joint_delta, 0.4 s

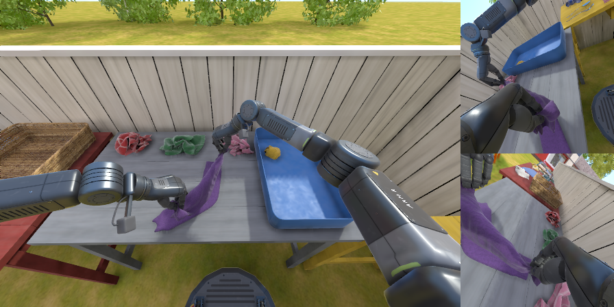R joints 79 13 -74 61 96 -62 -39, 570 38 929, 1 5 -100, 18 98 5, 0, tips 15 40 125, 22 50 126, 5 50 126, -12 47 122, -28 49 110. L joints 98 72 -110 139 71 -41 15, 321 163 926, 1 -3 -100, -54 84 -3, 0, tips 14 -37 125, 21 -50 126, 3 -48 125, -13 -47 121, -28 -49 109. Torso joints 294. Base. Head 0 43. Camera 95 2 1386, 70 0 -71, 0 -100 0

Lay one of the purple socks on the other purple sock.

R475540496557483523525500t505535481i498479490m500490495r500500500l500500500 L469484492506447514527500t506462481i498521490m502510494r500499500l500499500 B500500500
